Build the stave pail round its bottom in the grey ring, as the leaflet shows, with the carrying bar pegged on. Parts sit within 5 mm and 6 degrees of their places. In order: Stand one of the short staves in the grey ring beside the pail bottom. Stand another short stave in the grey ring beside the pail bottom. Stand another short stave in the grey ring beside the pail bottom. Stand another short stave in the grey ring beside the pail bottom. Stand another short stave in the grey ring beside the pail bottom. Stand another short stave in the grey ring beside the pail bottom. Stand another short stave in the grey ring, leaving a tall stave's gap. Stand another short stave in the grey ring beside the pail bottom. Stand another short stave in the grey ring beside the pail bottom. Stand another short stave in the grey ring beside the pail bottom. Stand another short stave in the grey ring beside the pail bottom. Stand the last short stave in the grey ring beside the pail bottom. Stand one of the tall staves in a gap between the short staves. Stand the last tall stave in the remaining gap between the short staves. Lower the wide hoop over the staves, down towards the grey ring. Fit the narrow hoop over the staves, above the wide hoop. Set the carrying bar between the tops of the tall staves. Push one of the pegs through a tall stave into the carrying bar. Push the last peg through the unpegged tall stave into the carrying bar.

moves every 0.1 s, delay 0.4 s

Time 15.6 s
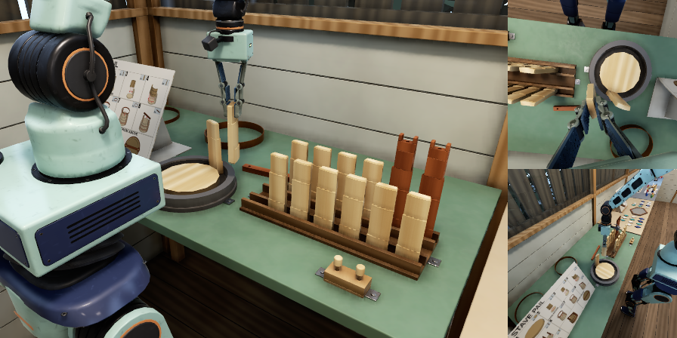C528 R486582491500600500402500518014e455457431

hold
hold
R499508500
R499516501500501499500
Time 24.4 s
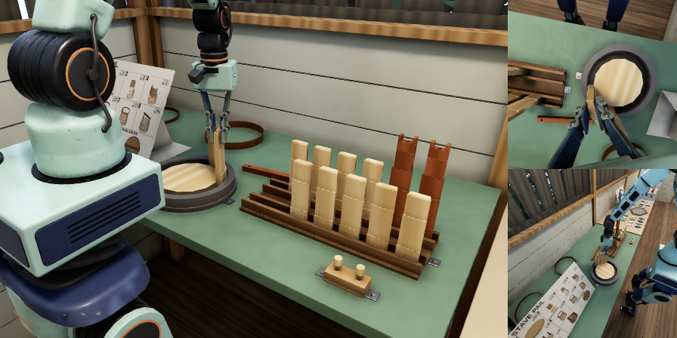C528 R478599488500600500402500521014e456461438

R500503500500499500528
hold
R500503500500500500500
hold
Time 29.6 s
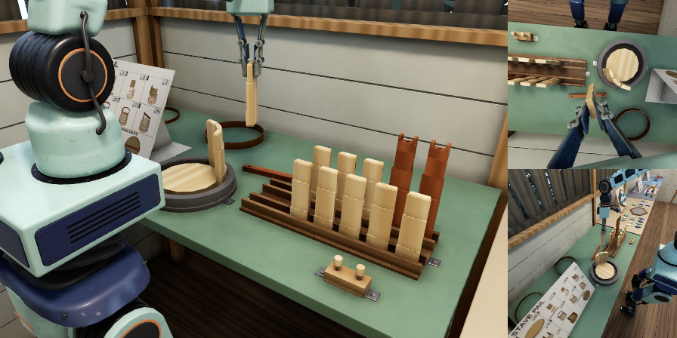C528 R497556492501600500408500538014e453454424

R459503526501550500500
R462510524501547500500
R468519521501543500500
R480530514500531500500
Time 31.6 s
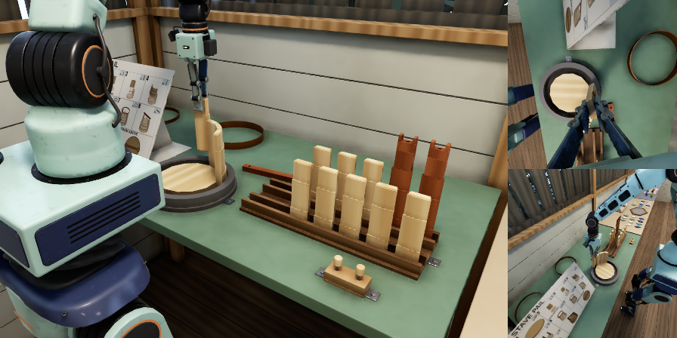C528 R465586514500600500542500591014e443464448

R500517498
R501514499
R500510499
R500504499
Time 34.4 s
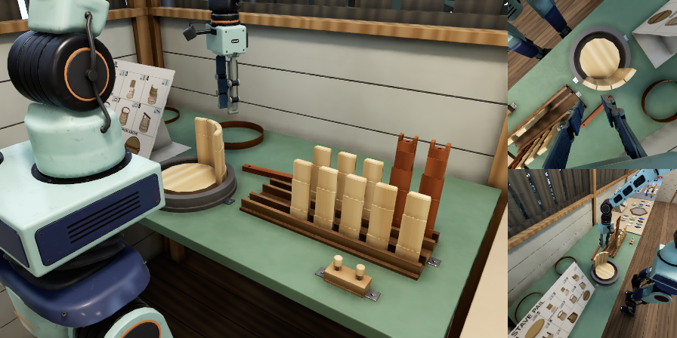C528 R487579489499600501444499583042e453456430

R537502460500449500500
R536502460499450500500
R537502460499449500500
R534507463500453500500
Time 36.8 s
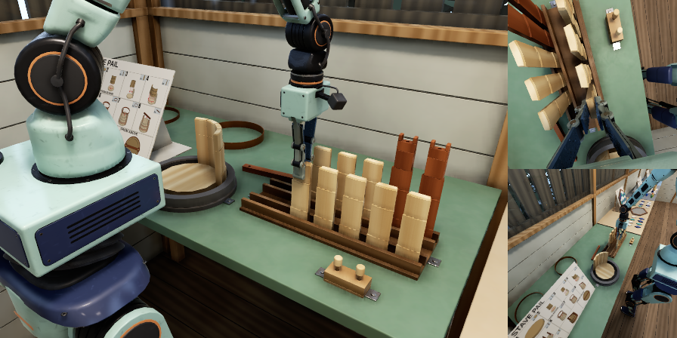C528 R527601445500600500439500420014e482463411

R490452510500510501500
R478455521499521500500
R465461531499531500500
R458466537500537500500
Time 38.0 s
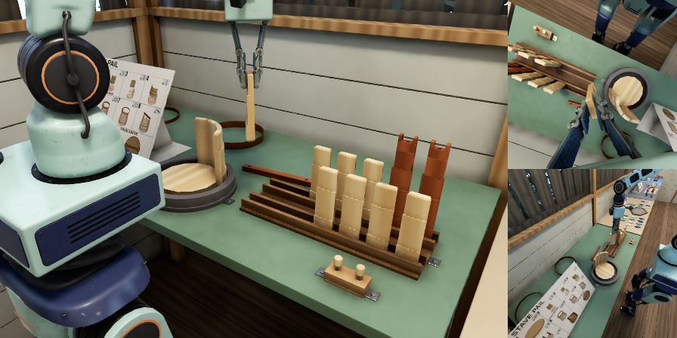C528 R496557473501600499400501505014e450449410

R451500544501545500500
R450503545501546500500
R454509542501543500500e501511531
R462517536501537500500
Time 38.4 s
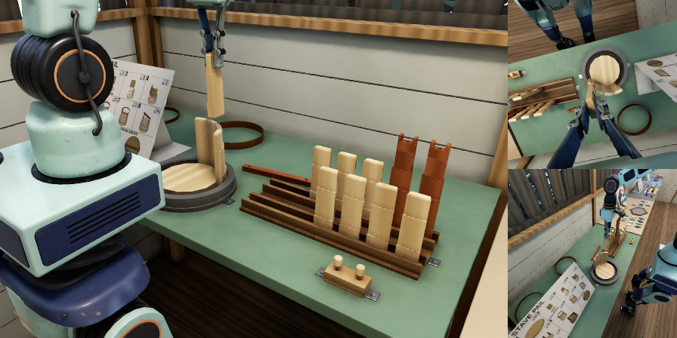C528 R478552490501600499419501559014e446450415

R475527526502527500500
R491538514501515500500
R503544505501506501500
R509545501501502501500
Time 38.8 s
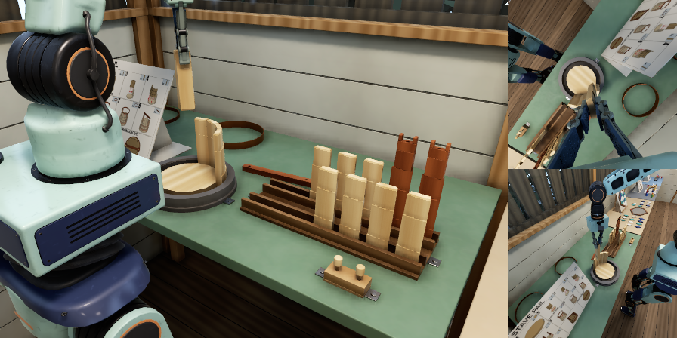C528 R455554511501600499478501598014e446454428

R510543499
R508538499
R505527499
R502512500
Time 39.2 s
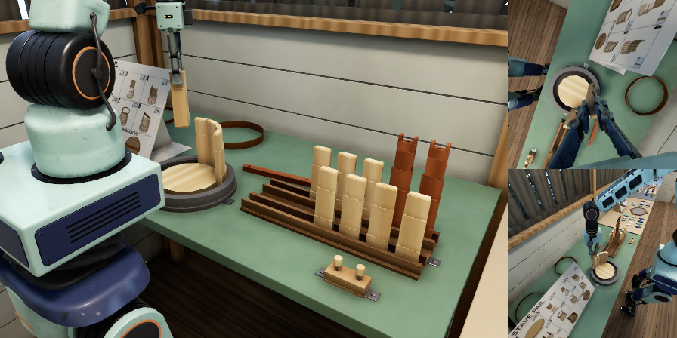C528 R452571517500600499498501600014e447459439

R501502500
hold
hold
R502507497501500500500
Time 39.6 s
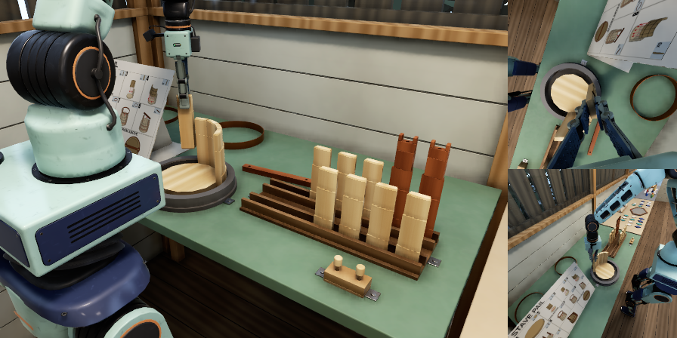C528 R455585517500600500499500600014e450464446

R504515495502499500500
R504520496
R501521499
R500520500
R500519499
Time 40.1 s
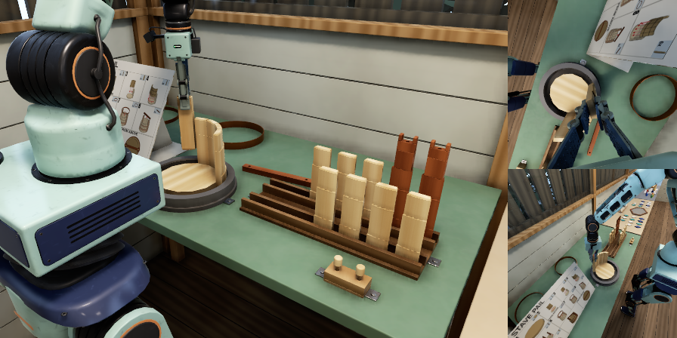C528 R455586516500600500499500600014e451464446

R501516498
R501514499
R501507499
R500503499
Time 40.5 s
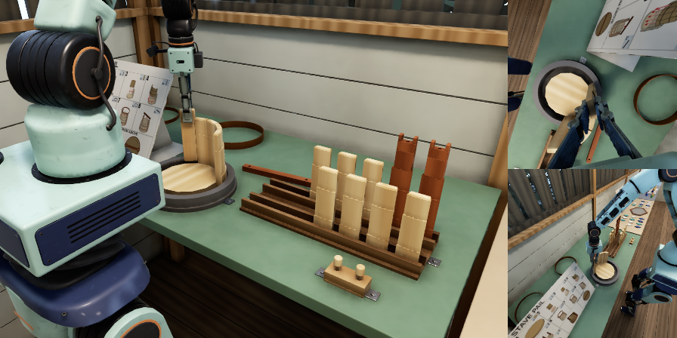C528 R456595515500600501498499600014e452467449

hold
hold
R500503500500500501528
hold
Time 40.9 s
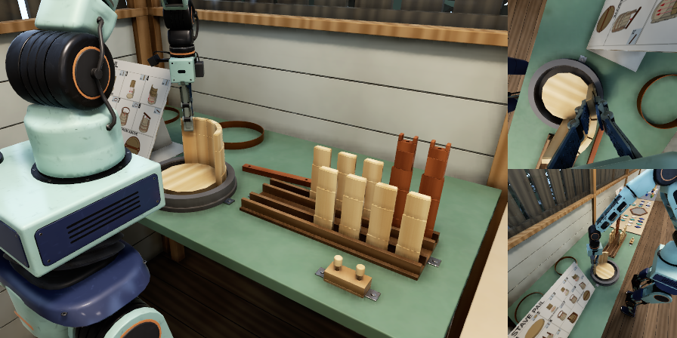C528 R456600515500600502498498600014e453469452

hold
hold
hold
hold
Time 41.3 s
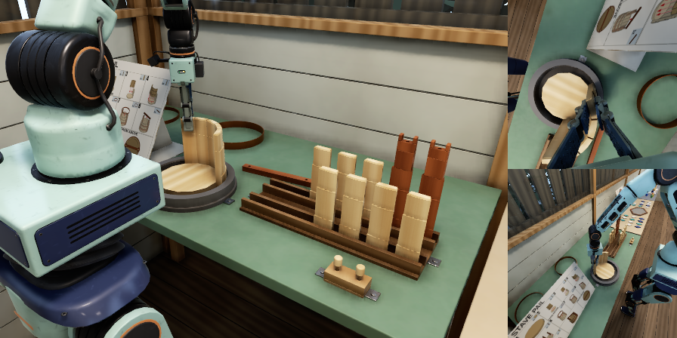C528 R456600515500600502498498600014e453469451

R500492500
R501477500
R501463500
R502456499499498500500
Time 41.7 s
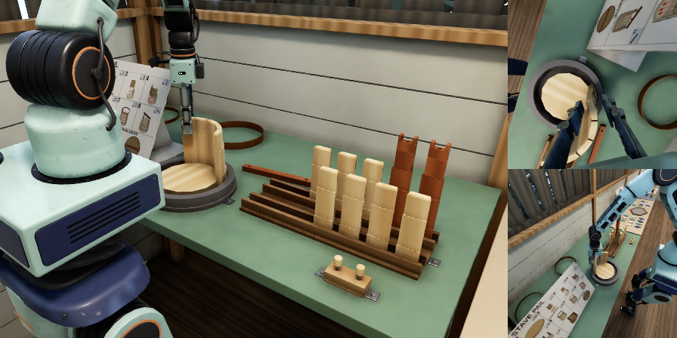C528 R456601515499600502498498600042e453469452

R510460494499492499500e503485477
R523470487499482499500e510488476
R537483479499471500500
R547494472499461500500
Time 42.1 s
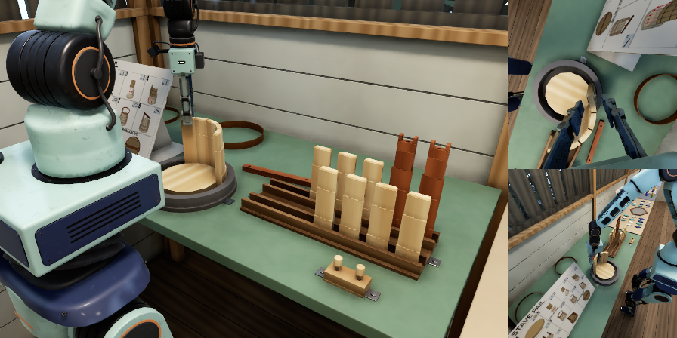C528 R457592515499600502498498600042e452465447

R552500469500457500500
R553502468500456500500
R554502468499455500500
R553502469499455500500
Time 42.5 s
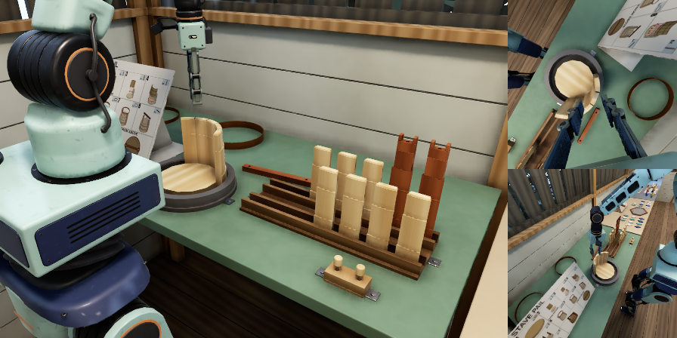C528 R466578509500600501472499596042e455460436

R553502469500455500500
R553503468500455499500
R553503468499455499500
R552502469499456499500e529510477
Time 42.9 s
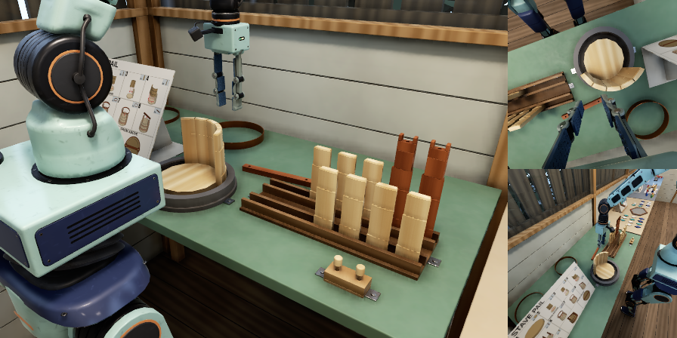C528 R488578495500600501419499559042e465459426

R553502469500456500500
R554502468500455500500
R548508472500459499500
R539518477500467499500
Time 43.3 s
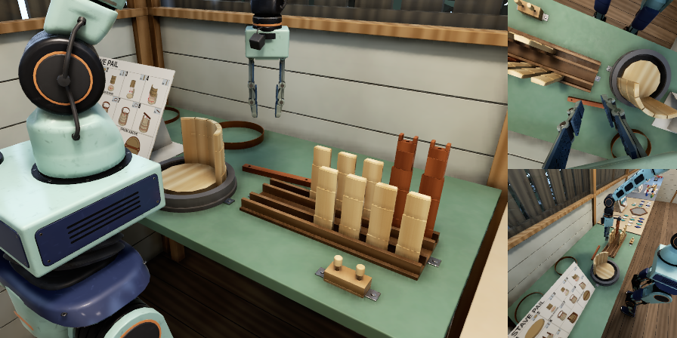C528 R511579481499600501400500495042e476461417

R527527484500477499500
R513534492500489499500
R504535498500496499500
R500532501
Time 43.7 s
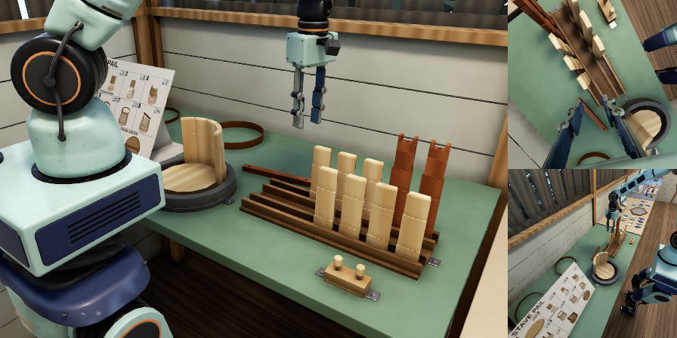C528 R533581467499600500423500436042e489467406

R499523501
R499510501
hold
R499500499
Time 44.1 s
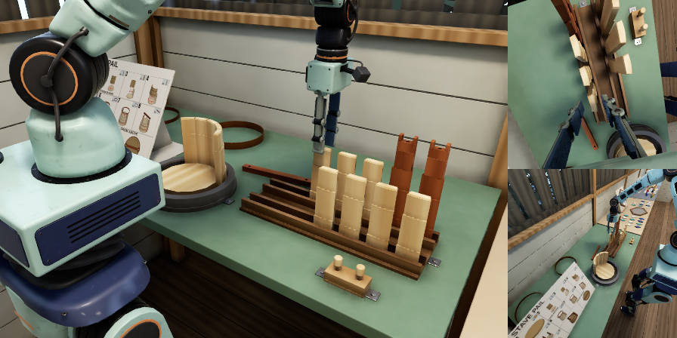C528 R541593462499600500438500421042e498475405

hold
R500500500
R500499500500500500460
R500500500500500500460
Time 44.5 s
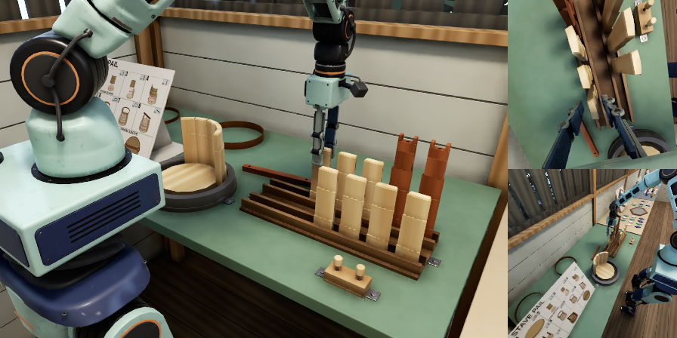C528 R541601463500600500439500421042e500478406

R500500500500500500460
hold
hold
R500500500500500500466
hold
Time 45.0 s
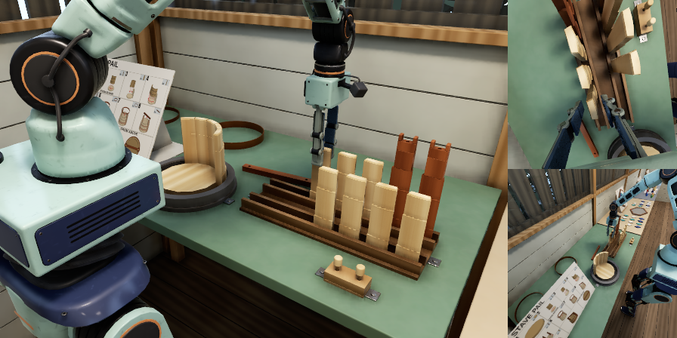C528 R541601462500600500439500421042e500478406

hold
hold
hold
R500491500
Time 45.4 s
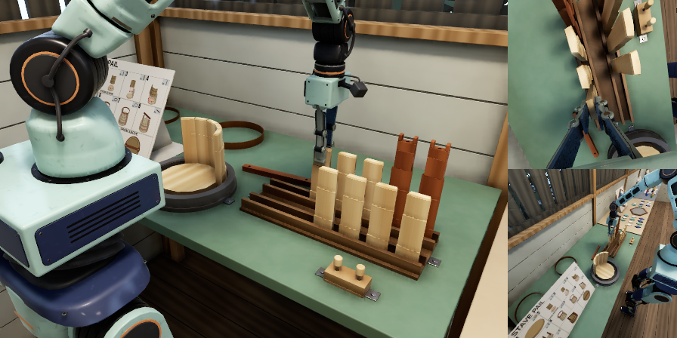C528 R541601462500600500439500421014e500478406

R500476500
R499462501
R497455502500502500500
R487455506500508501500
R473458512500516501500e473478501
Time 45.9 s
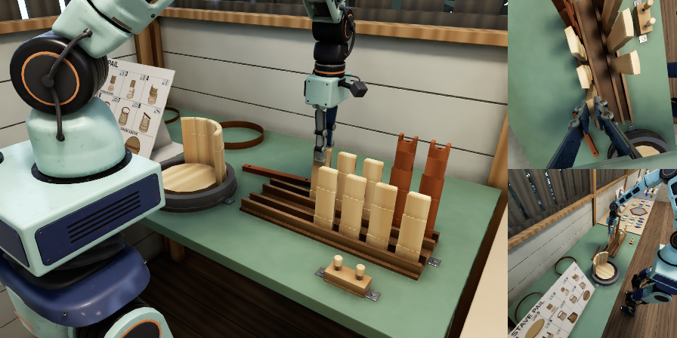C528 R541599462500600500439500421014e499477406

R460463518499522500500e467476506
R452468522499526500500
R449471523499529501500
R449472523500530501500
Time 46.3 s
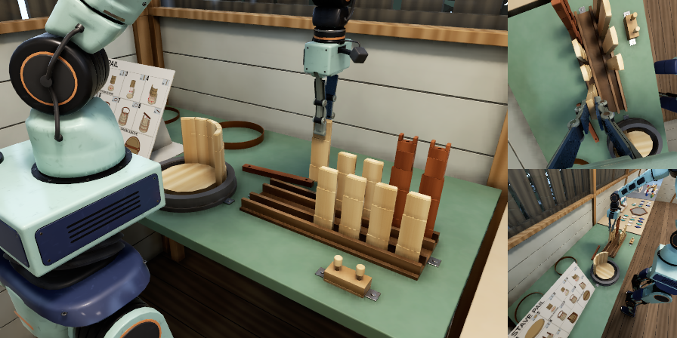C528 R538581464500600501435500424014e491468404

R448473524500530501500
R446476524500530501500
R446479525500530500500
R445482525500531500500
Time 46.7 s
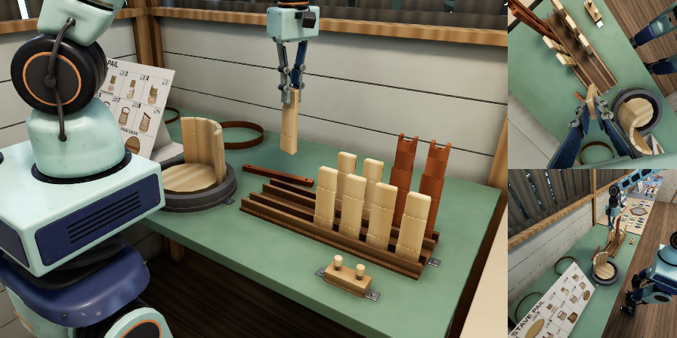C528 R522568472501600500414501449014e475458408

R444486525500532501500
R444491526500533501500
R443495527501533501500
R442499527501533500500e494502514
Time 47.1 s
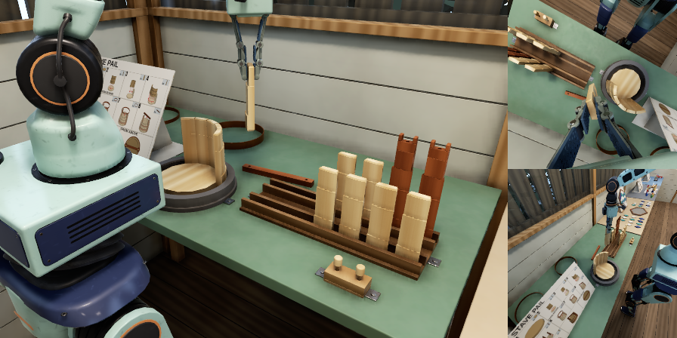C528 R496556484501600500400501497014e460452411

R443502526501533500500
R443504526501533501500
R447510524501530501500
R458518521500525501500
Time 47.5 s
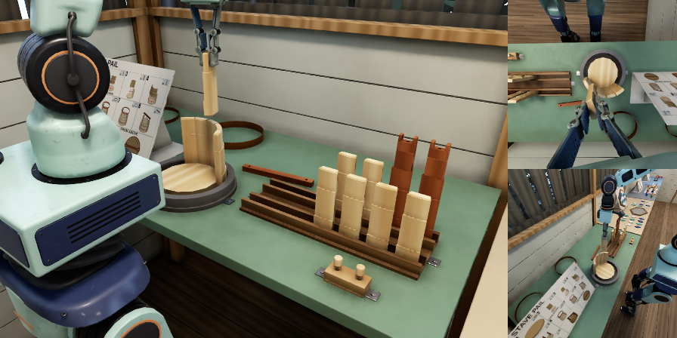C528 R471552495500600500411501545014e452451416

R475529516500517501500
R493538511501509501500
R504543505
R507543503501501500500
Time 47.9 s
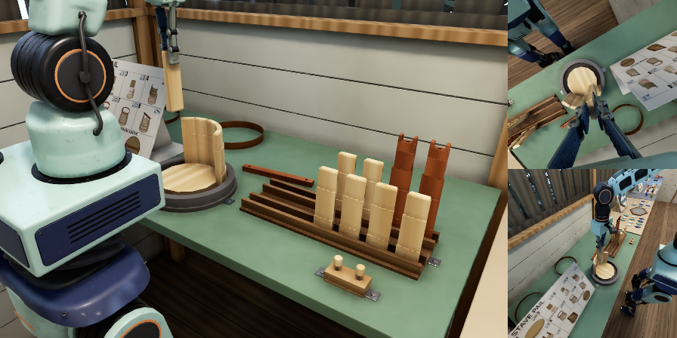C528 R447554507501600500441501581014e450453425

R508541503
R506536503
R505526502e509510512
R502511501
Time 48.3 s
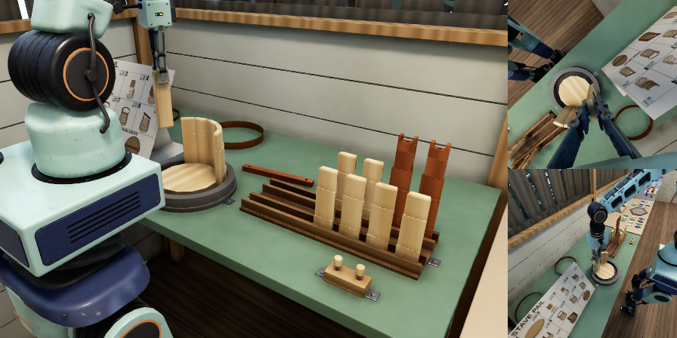C528 R441569512500600499455500589014e452458436

hold
hold
hold
R502505498501500501500
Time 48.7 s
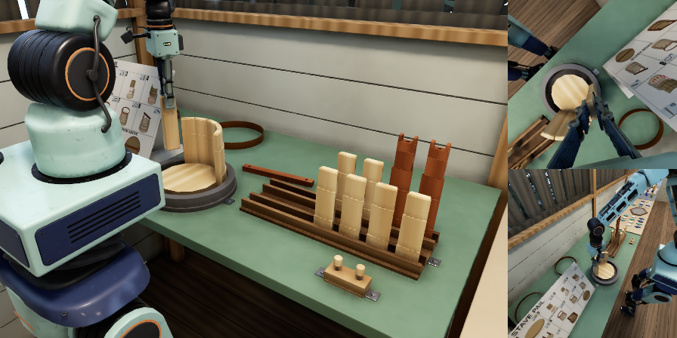C528 R444584513500600500455500589014e456464443

R502510497
R502515497
R500517499
R500517500
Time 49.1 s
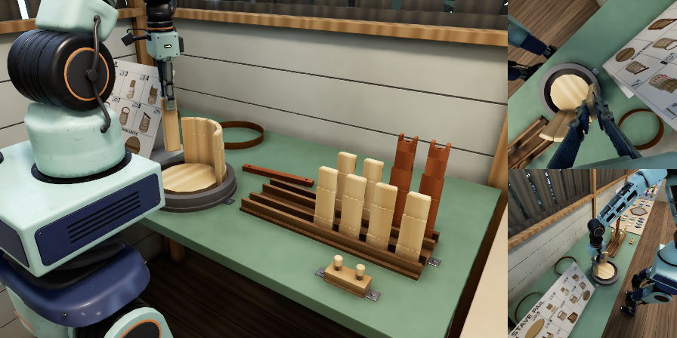C528 R444585513500600500455500589014e456464443

R502516499
R502514499
R501512499
R499508500
